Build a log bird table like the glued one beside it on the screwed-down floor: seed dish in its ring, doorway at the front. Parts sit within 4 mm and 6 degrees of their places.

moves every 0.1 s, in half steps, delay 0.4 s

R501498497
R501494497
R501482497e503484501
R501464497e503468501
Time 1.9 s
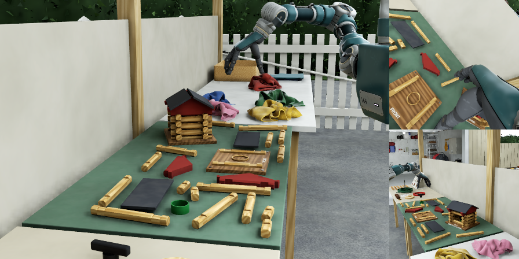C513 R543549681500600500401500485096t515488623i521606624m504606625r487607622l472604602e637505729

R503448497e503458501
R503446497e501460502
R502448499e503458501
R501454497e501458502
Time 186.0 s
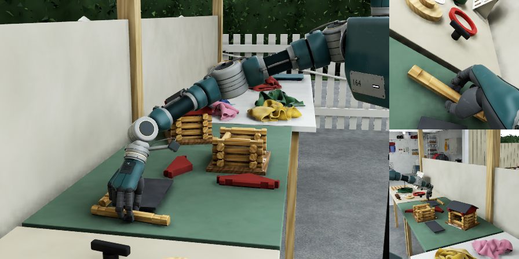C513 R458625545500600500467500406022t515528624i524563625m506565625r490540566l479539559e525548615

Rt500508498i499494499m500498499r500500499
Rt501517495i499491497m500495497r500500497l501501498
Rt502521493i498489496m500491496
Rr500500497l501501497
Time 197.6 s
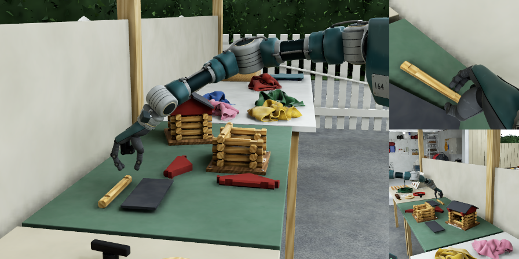C513 R445611593501600500402501520033t515523624i523571626m506571625r490540566l478539560e538533628

hold
hold
hold
hold
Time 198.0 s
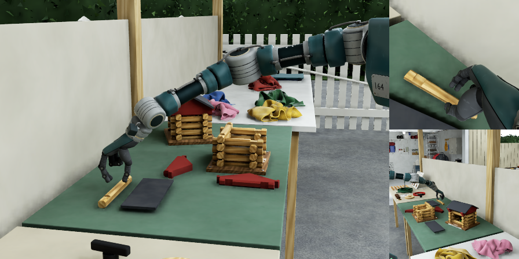C513 R440616591500600500402500520033t515523624i523571626m506571625r490540566l478539560e536538620

R506498501
hold
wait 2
R502514496e497506482
R501532494500498500500
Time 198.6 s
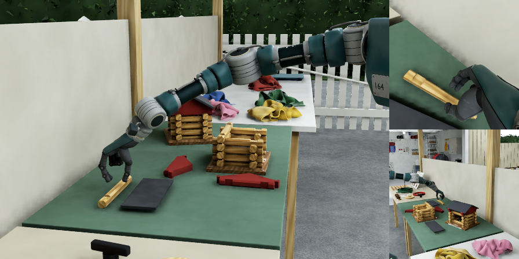C513 R441616591500600500402500520033t515523624i523571626m506571625r490540566l478539560e536538620

R502542493
R503538498
R503522498
hold
hold
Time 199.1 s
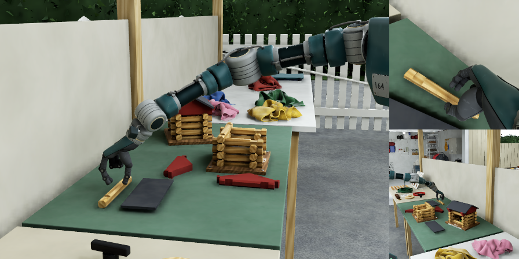C513 R440620590500600500402500519033t515523624i523571626m506571625r490540566l478539560e536540617

hold
hold
Rt500502500i501496499m500498500
Rt500504500i501494499m500496500
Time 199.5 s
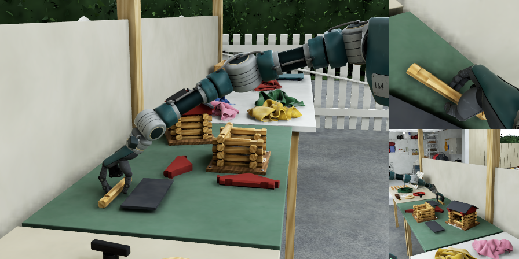C513 R440624590500600500402500519033t515523624i523571626m506571625r490540566l478539560e536542615

Ri500495500m500496500
Rt500504500i500496500m500496500
Rt500503500i500496500m500496500
Rt500503500i500495500m500496500
Rt500504500i500495500m500496500
Rt500499500i500501500m500495500
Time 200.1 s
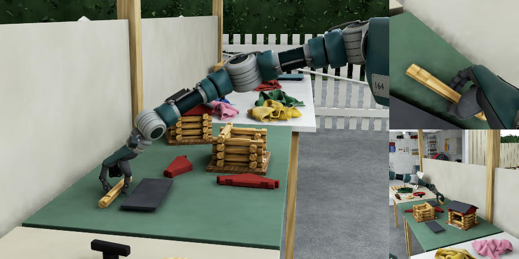C513 R440624590500600500402500519025t515526624i524566625m506567625r490540566l478539560e536542615

Rt500504499i499498499m500499499
Rt501512497i499494498m500497498r500500498l500500498
Rt502520494i498491497m500494496r500500497l501500497
Rt502520494i498490497m500492497
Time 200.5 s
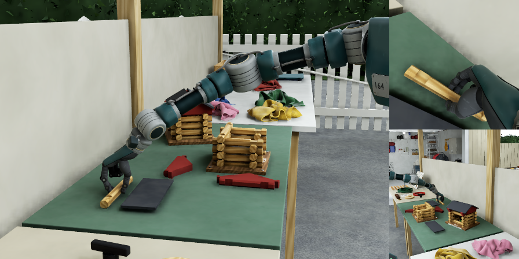C513 R440624590500600500402500519019t515528625i524562626m506563625r490540566l478539560e536542615

Rm499491497r500500497l501501497
Rr500500497
R504494499r500500497l500500498
R504480499r500500497l500500498
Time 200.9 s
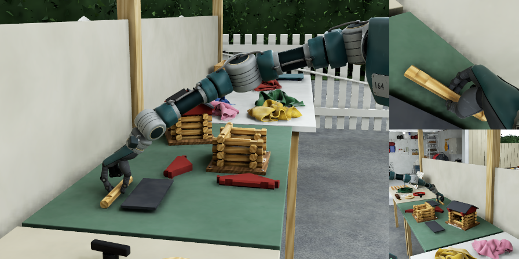C513 R440624590500600500402500519017t515530624i523562625m506562625r490540564l479539558e536542615

R508460501
R527438513r500501497l500501498
R551428529
R577430551e539442608
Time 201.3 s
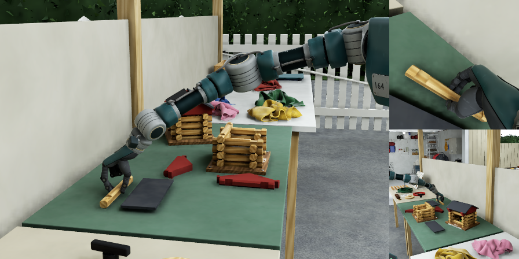C513 R440624590500600500402500519017t515530624i523562625m506562625r491540560l479540555e536542616

R595442562r499501499l500501498
R607454568499500498500
R611460567
R611464570i499490497r500502499
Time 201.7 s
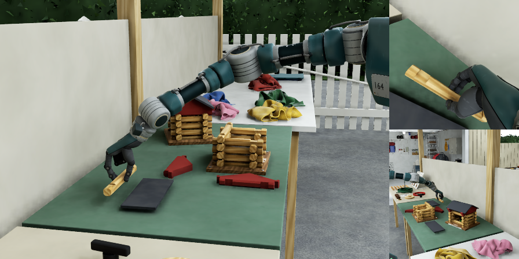C513 R446612594499600500402499519017t515530624i523562625m506562625r491541557l479541552e541532633

R611466570
R611468570
R611468570
R611468570
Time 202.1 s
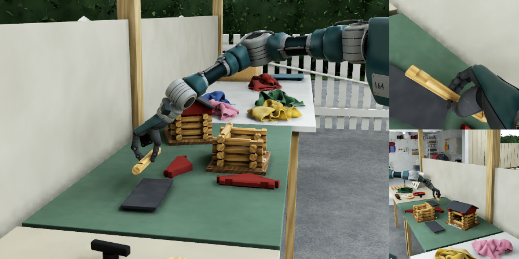C513 R467603608499600500402499520017t515530624i523562625m506562625r490542556l478542551e557526655

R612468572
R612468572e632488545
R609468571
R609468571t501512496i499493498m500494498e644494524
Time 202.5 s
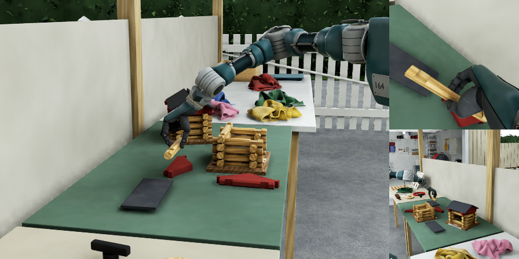C513 R489597623499600500402499520017t515530624i523562625m506562625r490543556l478542551e580522670

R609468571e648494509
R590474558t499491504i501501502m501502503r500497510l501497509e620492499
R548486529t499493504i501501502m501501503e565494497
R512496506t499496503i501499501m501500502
